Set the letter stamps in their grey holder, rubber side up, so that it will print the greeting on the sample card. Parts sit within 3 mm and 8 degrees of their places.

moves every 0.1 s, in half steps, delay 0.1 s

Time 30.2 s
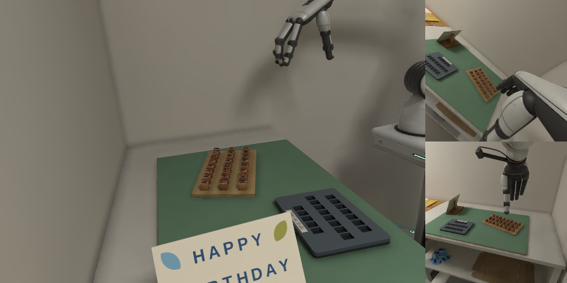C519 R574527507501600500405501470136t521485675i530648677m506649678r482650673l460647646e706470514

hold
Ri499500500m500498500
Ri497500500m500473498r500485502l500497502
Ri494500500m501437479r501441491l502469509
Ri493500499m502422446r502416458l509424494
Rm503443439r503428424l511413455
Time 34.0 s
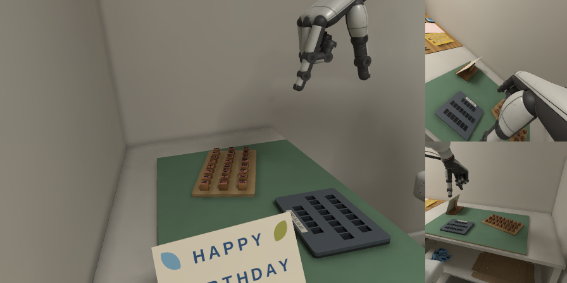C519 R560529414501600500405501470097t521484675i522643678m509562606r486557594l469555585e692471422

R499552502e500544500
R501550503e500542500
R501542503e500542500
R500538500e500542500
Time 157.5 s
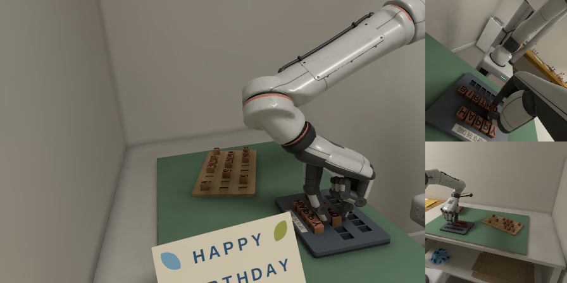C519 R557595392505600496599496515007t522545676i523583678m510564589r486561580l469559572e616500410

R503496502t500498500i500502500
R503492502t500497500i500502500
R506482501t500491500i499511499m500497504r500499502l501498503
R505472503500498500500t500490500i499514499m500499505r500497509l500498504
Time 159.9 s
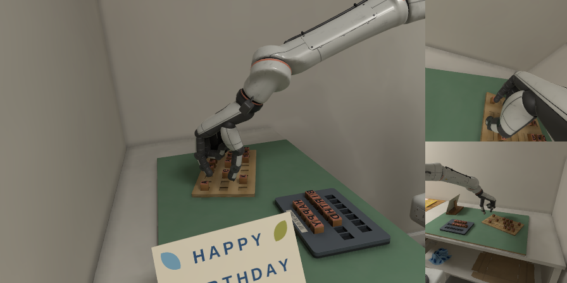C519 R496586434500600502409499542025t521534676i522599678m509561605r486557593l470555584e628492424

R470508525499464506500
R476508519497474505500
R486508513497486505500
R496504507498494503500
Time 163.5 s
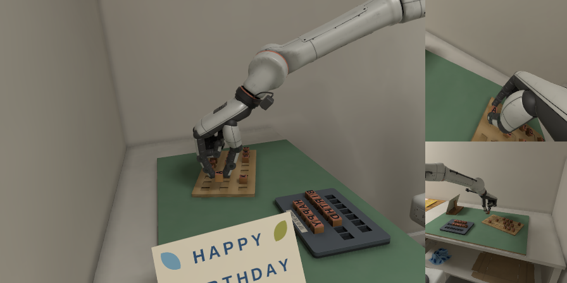C519 R496586434498600503400497509005t521545676i523581678m509562598r486557586l470557578e631491426

R584500432507488492500m500500496r499501496l500501497
R584500432505490491500m500500496l500501497
R584500432505490491500
R586500431505490491500m500501497r500502498
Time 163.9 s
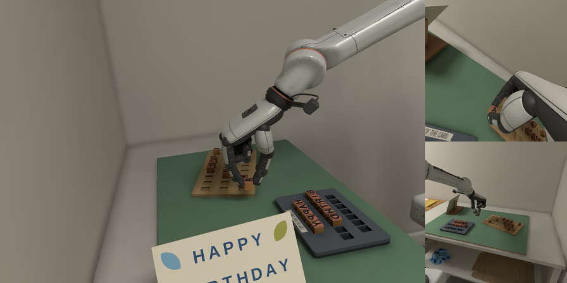C519 R516585417501600509400501501005t521545676i523581678m509563593r486559581l469559574e646486423

R585500433507488492500
R586500431507488492500
R583500434506490494500
R585500430504490493500
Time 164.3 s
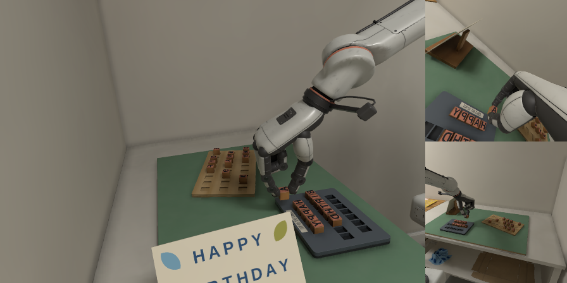C519 R534585403503599514400505493006t521545676i523581678m509564590r486560580l469559572e659485423

R584502432505490491500
R575508439505490491500
R565512449504492493500
R544512467503494495500
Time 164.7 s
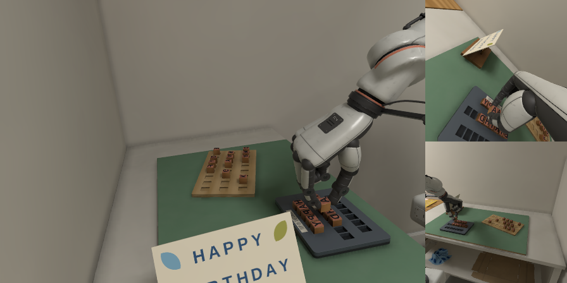C519 R551586389505598520401508486006t521545676i523581678m509564590r486560580l469559572e669485426

R520510484
hold
hold
hold
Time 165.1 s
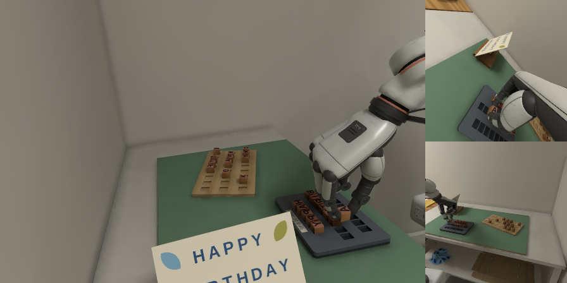C519 R557588384506597522402510483006t521545676i523581678m509564590r486560580l469559572e670485427

R502500501498500499500
hold
hold
hold
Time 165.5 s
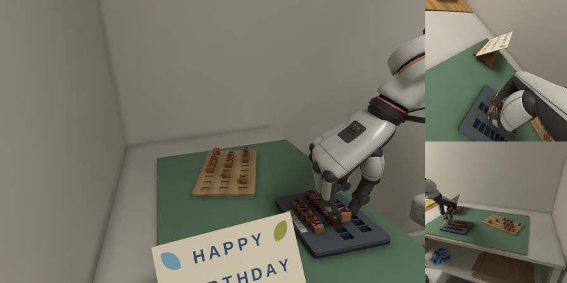C519 R557588384507598521402511483006t521545676i523581678m509564590r486560580l469559572e670485427

hold
hold
R496500503
hold
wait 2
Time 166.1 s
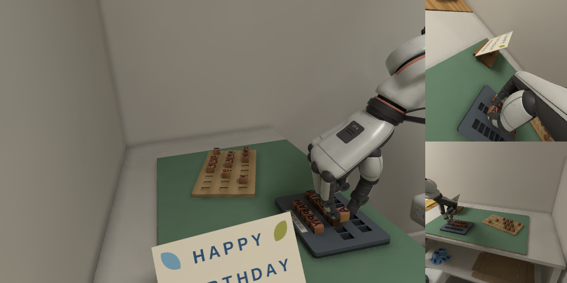C519 R557588385507598521402511483006t521545676i523581678m509564590r486560580l469559572e670485426

R497502501500502500500
R494506499501504498500
R494512499
R496516500
R499518502
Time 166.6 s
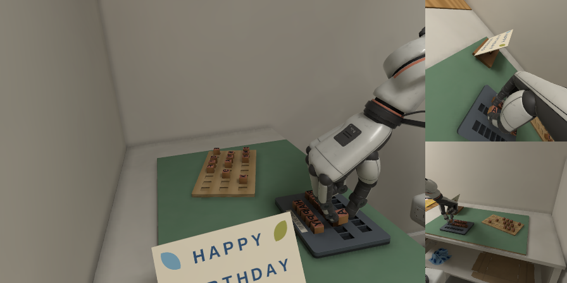C519 R556590384508597521402512485006t521545676i523581678m509564590r486560580l469559572e667485425

R502516501
R502512501
R500508500
R497506498
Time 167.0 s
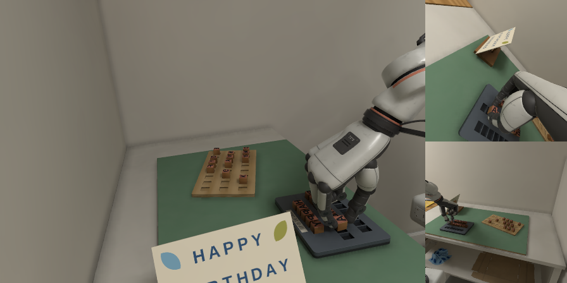C519 R556593384508597521402512485006t521545676i523581678m509564590r486560580l469559572e666484424

R496504495499500502500
R497502501487500507500
R501504510473500512500
R504502518467500514500
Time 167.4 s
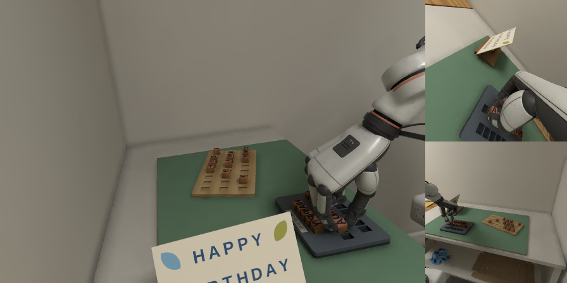C519 R555595383507598518402510485007t521544676i523580678m509564590r486560580l469559572e666484425

R502502517466500511500
R501502514476502507500
R500500509491502504500
R501500503501500503500i503484494m500501499r499501499
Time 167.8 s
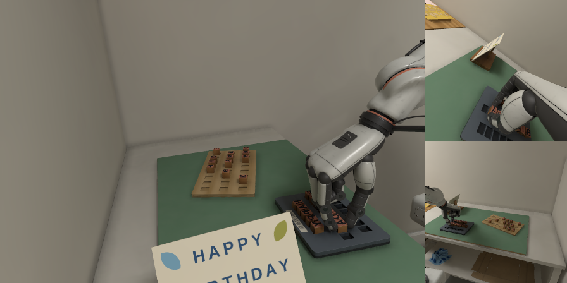C519 R556595385500600496401499484007t522544676i523580678m509564590r486560580l469559572e675485427

hold
hold
Rt502515496i502487496
R500500500t500505499i500496499
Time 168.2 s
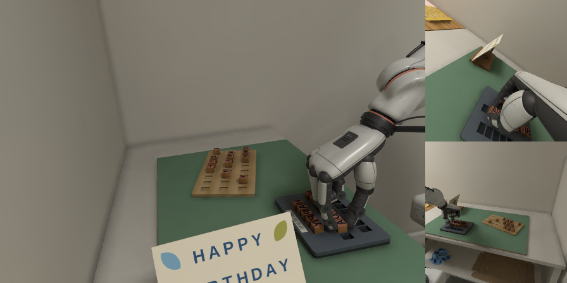C519 R556596385499600496401498485007t522544676i523580678m509565589r485561579l469559572e676485428

Rt500499500i500501500
R502498501t500499500i500501500
Rt500498500i500502500
R502494501t500498500i499502500
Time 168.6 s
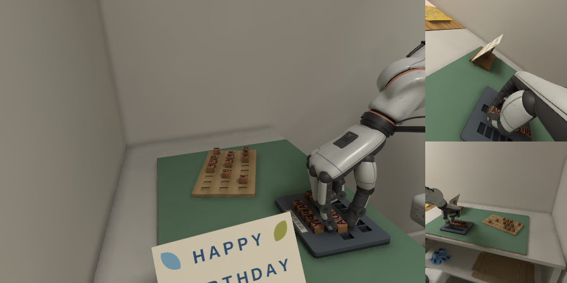C519 R556595385499600496401498484010t522542677i523582678m509565589r485561579l469559572e676485428

R503482502t500495500i499507500m500499502r500499502l500499502
R505472503t500490500i499515500m500498506
R497472510i499515500m500498511r500497509l501497507
R486476522500502500500t500496500m500499506r500498506l501499505
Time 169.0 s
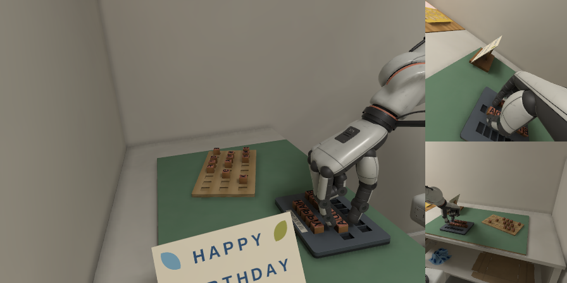C519 R557592385498600496401498484018t522537677i522589678m509563591r486560581l468558574e678486428

R467474548500506500500t500501500m500497506l502497505
R451474571500508500500m499498505r500500503l501498504
R440480588502508501500l501498504
R437492593503508499500r500500503
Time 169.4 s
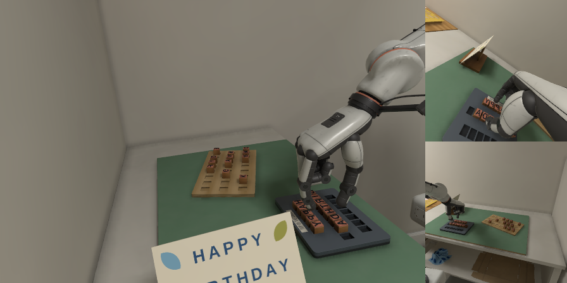C519 R550587395498600496401498488025t522533677i522599678m509560601r486558588l470555580e677485426

R435498592502510501500m500501502r500500503l501501502
R434500594503510502500m500501502r500500503l500501502
R436500595503510502500r500500503
R437500593503510502500m500501502
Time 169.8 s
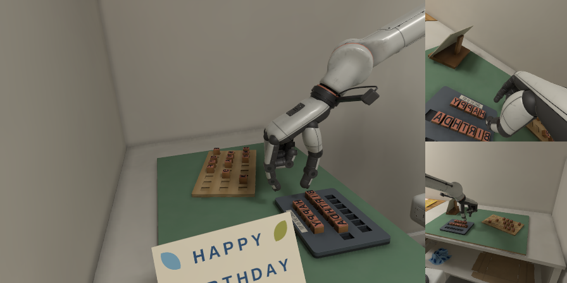C519 R538586412499600496400498493025t522534677i522600678m509560603r486557591l470555583e666484424

R436500595503510502500
R436500595504510505500m500501501
R437500593504510505500
R439500590503510502500
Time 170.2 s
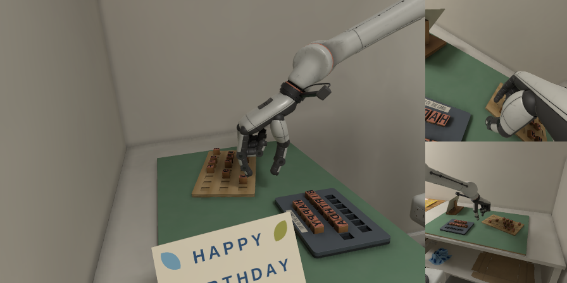C519 R522586435498600498400498501025t522534677i522600678m509561605r486557594l469555584e652485426

R437500593503510502500
R438500591503508502500
R438498591503508504500
R437500589503510504500
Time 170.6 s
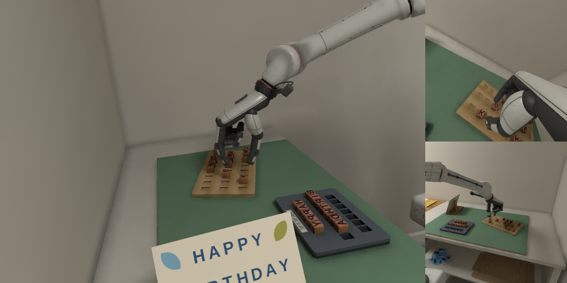C519 R509586454498600499400498507025t522534677i522600678m509561605r486557594l469555584e638489431

R440506583503510504500
R449514570503508502500
R469514547
R487512520503502504500
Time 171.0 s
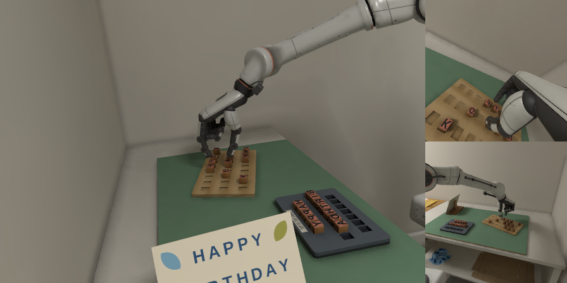C519 R496588473498600499401498513025t522534677i522600678m509561605r486557594l469555584e624495439

R497504505
hold
hold
hold
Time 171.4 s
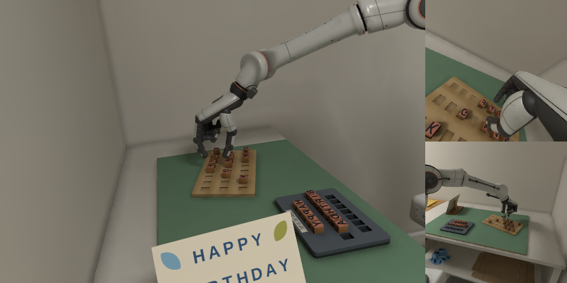C519 R494589476497600500401497514025t522534677i522600678m509561605r486557594l469555584e622497440

hold
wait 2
R504498497
hold
hold
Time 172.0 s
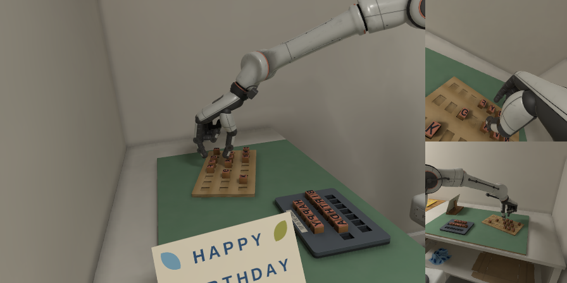C519 R494589476496600500401496514025t522534677i522600678m509561605r486557594l469555584e622497440

hold
R494506503t500505500i500494500
R484516507
R484524507i500494500
R491524504t500504500i500494500
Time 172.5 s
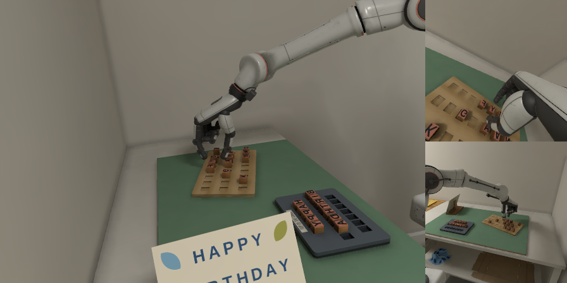C519 R493591476496600500401496514022t522536677i522597678m509561605r486557594l469555584e620498441

R497518501t500504500i500494500
R500508500i500494500
R503502499t499504500i500493500
Rt499504500i500494500
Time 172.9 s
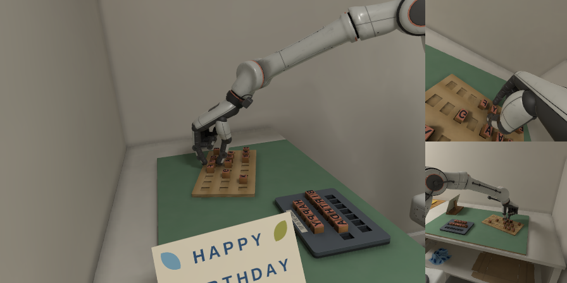C519 R491596477497600500401497514012t522542677i522589679m509562605r486557594l469555584e618500442

R503500499t500504500i501493500
Rt500504500i501493500
Rt501504499i501494498
R503496499t501511497i502488495m500500496r500500497l501501497
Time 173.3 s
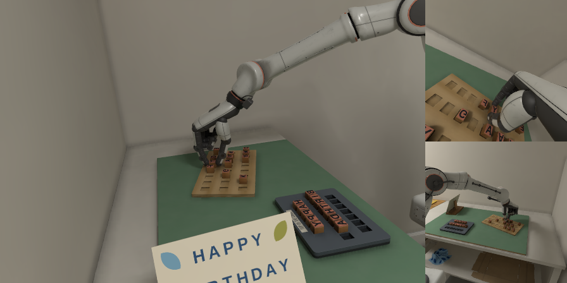C519 R491596477496600500401496514007t521545677i522584679m509562605r486557594l469555584e618500442

R503490499t502518494i503482492m500499495r500500496l501501496
R503480499t502519494i503482493m500500495r500500496
R508460493t502519494i503481493m500500495r500500496l501501496
R516448479501498498500i503481494m500500495r500500496
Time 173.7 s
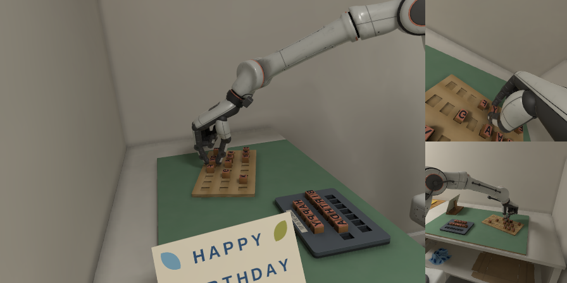C519 R491594477496600500401496514005t522546676i523582678m509561601r486557590l470556581e618499441

R532454454504496497500r500501496l501501497
R548474430505494496500m500500496r500501496l500501497
R557486415505492496500m500500496r500501496l500501497
R562494409505492496500
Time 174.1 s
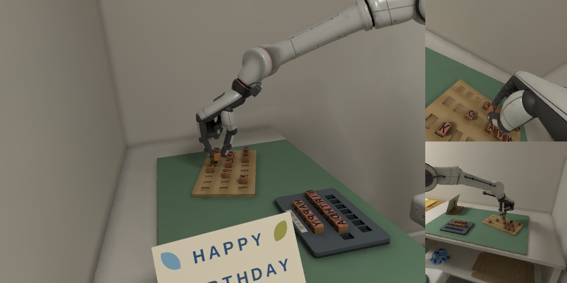C519 R497586468498600502401497511005t522546676i523582679m509562596r486558585l470558577e626494436

R565498408505492496500m500500496r500501496l500501497
R566500406504490493500
R562498409504490493500m500501497r499501497l500501498
R562500409504490493500m500502498r499502498
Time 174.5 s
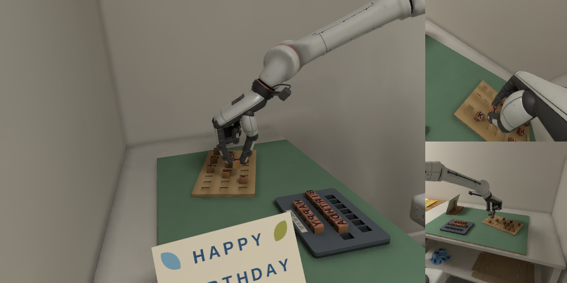C519 R509585451499600506400498506005t522546676i523582679m509562592r486559581l469559574e640488429

R562500409504492493500
R563500407504492493500
R564498405503490495500
R562498409503490495500
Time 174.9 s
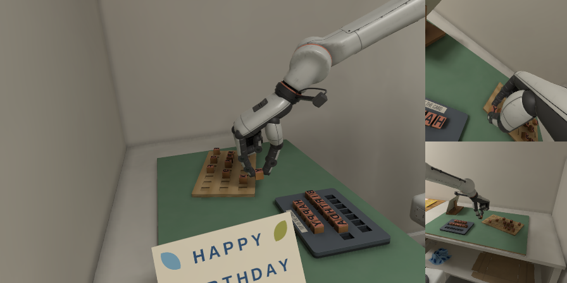C519 R524586429502599511400502499006t522546676i523582679m509564589r485560579l469559573e652485424

R562500409504492493500
R563502407504492493500
R564500405504492493500
R563500407503492495500
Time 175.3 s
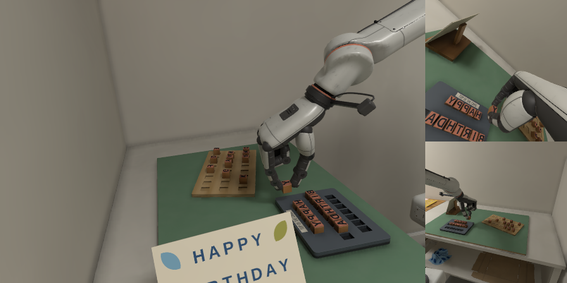C519 R537585410504599515400505493006t522546676i523582679m509564589r485560579l469559572e663484423

R562500409503490495500
R561502410503490495500
R556506416503492495500
R550510427503494495500
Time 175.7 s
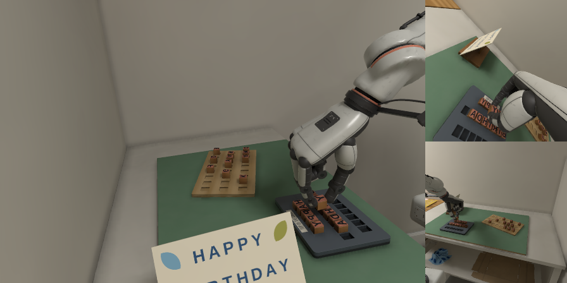C519 R548585392505598519401507487006t522546676i523582679m509564589r485560579l469559572e668485425

R533512452501496494500
R515512476
R504506493
hold
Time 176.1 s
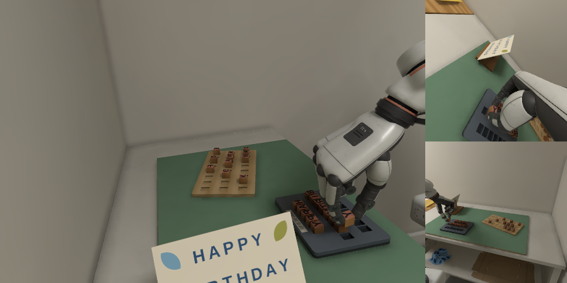C519 R557588379506597522402510484006t522546676i523582679m509564589r485560579l469559572e668485426

hold
hold
hold
hold
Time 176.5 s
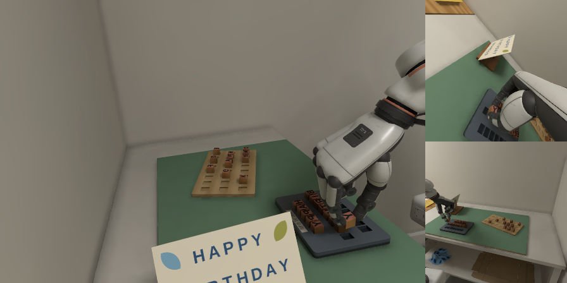C519 R557588379507597521402511484006t522546676i523582679m509564589r485560579l469559572e667485426

hold
R499502502
R498502503
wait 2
R502498501
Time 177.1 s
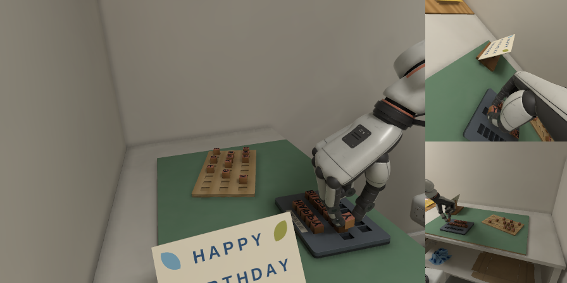C519 R557588379507597521402511484006t522546676i523582679m509564589r485560579l469559572e667485425

R502500501
R502510501499502502500
R503520499498504503500
R503522499
R500518500499502502500
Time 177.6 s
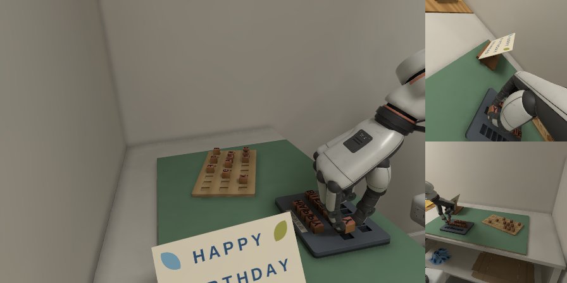C519 R557591379506598520401509486006t522546676i523582679m509564589r485560579l469559572e667485425

R499514502
R499508502
R497504498
R496502495497500501500
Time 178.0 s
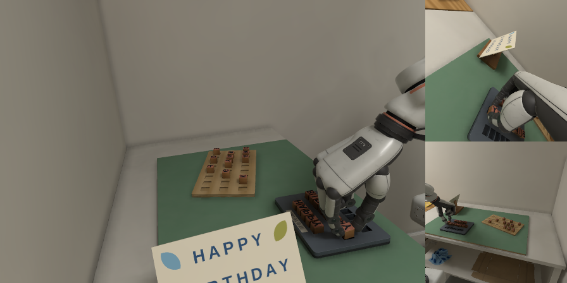C519 R557594379506598520401509486006t522546676i523582679m509564589r485560579l469559572e666484425

R499502502487500507500
R503504511473500512500
R505504516464500512500
R504504518464500512500
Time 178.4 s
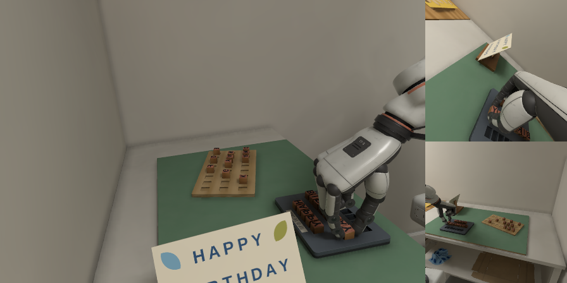C519 R557595379502599511401504486006t522545676i523581678m509564589r485560579l469559572e669485426

R501500514
R502498508
hold
R502500501502500501500
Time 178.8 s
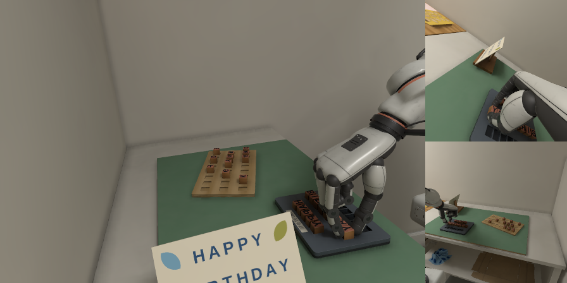C519 R557595380497600495401496486006t522545676i523581678m509564589r485560579l469559572e676485429

hold
hold
Rt502514496i502486495
R500502500t500505499i500495499
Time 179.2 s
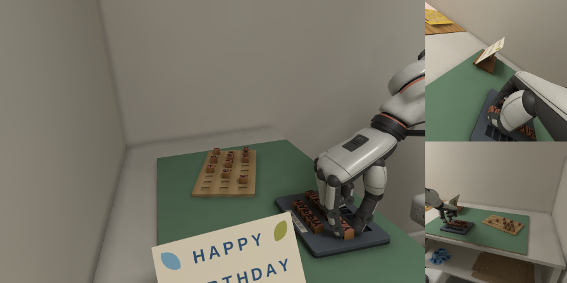C519 R557595380496600495401496486006t522545676i523581678m509564589r485560579l469559572e676485429

R500500500t500499500i500501500
Rt500499500i500501500
R501498503t500498500i500501500
R503494502t500498500i500502500
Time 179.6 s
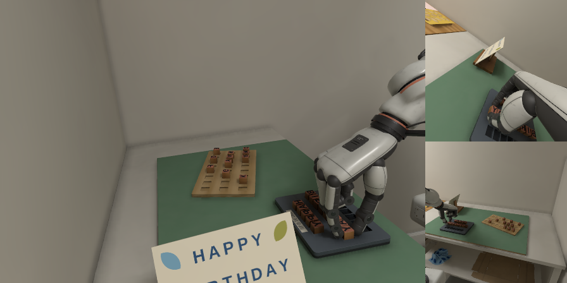C519 R557595380497600496401496486008t522544676i523584679m509564589r485560579l469559572e676485429

R503482502t500494500i499507499m500499502r500499502l500499502
R503472502t500489500i499514499m500501505r501496504l500500504
R497472510500502500500i499514499m500498509r500498509l500498505
R488478521t499495500i499509500m500499505r500499506l501497508
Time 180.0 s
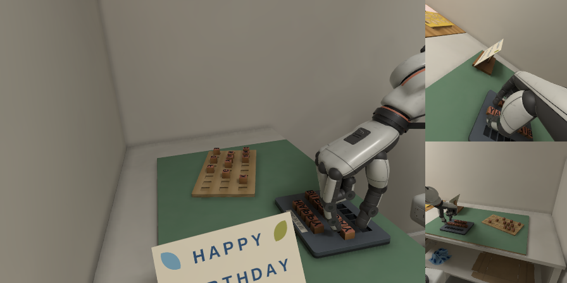C519 R558592380496600496401496486017t522538676i522590678m509563591r486559581l469559574e678486430

R469476543500504500500t499500500m499498509r500500504
R451472567500508500500m499500508r500500503l500500504
R441480582503510499500r500500503l501500503
R438492587503510499500t500501500r500500503
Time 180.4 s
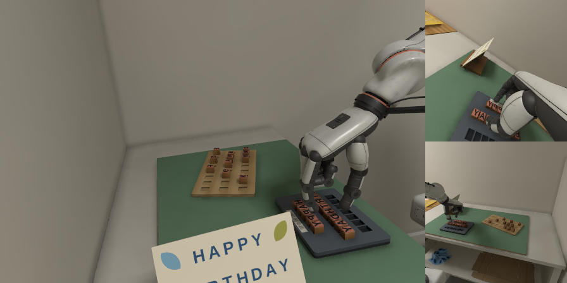C519 R550586391496600495401496490026t521533677i522600678m509562603r486557589l469556582e679486428

R437498589503510502500r500500503
R435498592503510502500m500500501r500500503
R437498589503510502500
R437500589503510502500
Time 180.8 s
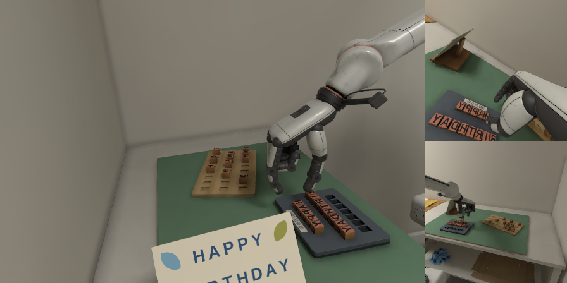C519 R537586410497600496400497497025t521534677i522600678m509562605r486557593l470556584e669485424

R439500590503510502500
R438500591503510502500
R437500589503510502500
R437500589505510503500
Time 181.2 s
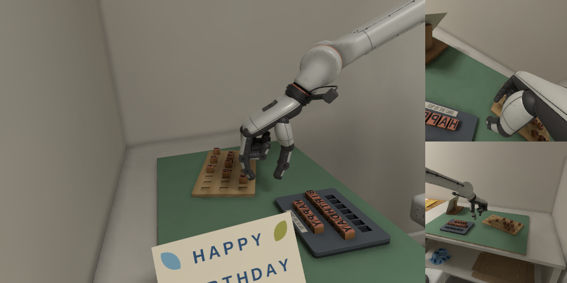C519 R525586426497600497400497503025t521534677i522600678m509562605r486557593l470556584e656485424

R437500589505512503500
R438500587503510502500
R445506579503510502500
R454514566503508502500
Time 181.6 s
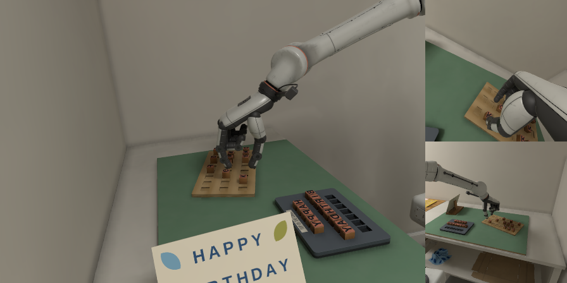C519 R510586448497600499401497510025t521534676i522600678m509562605r486557593l470556584e642487428

R470516541503506502500
R487512520
R497506505
hold
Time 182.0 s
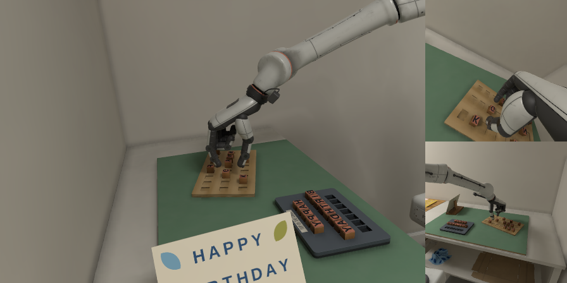C519 R505589456497600500401497514025t521534677i522600678m509562605r486557593l470556584e634490432

hold
hold
hold
R502498501
R499500502t500502500i500497500
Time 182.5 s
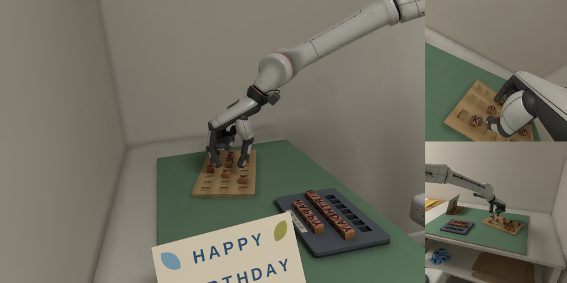C519 R504589456497600501401497514025t521534677i522600678m509562605r486557593l470556584e634490431

R493508505500502500500t500505500i500495500
R486516508i500495500
R486524508500502500500t500504500i500495500
R492524507t500504500i500495500
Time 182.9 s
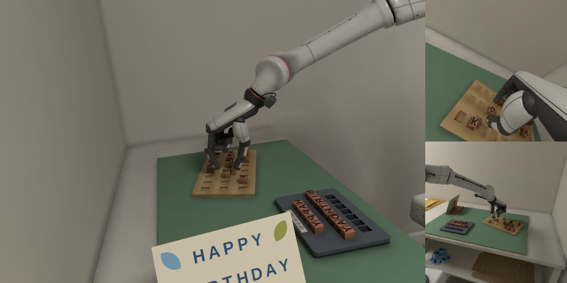C519 R502592457497600501401497515019t521539676i522596678m509562605r486557593l470556584e632491432

R497518505i500494500
R501510503t500504500i500494500
R503504499t500504500i500494500
R501500498t500504500i500494500
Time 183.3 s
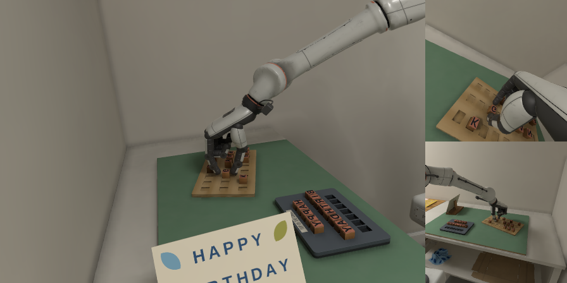C519 R501596458497600501401497515011t521543677i522589678m509562605r486557593l470556584e629492433

Rt500504500i500494500
Rt500504500i501494500
Rt500503499i501495498
Rt501510497i502489496m500500497r500500497l500500498
